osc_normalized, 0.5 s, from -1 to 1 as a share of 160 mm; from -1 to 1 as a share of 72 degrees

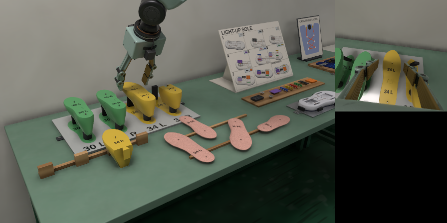R 519 -917 133, 1 -47 -88, -100 0 -1, 98. Camera 1027 97 570, -49 -75 -45, -83 55 0

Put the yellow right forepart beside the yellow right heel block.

[0.351, 0.478, 0.152, 0.019, 0.005, -0.005, -0.12]
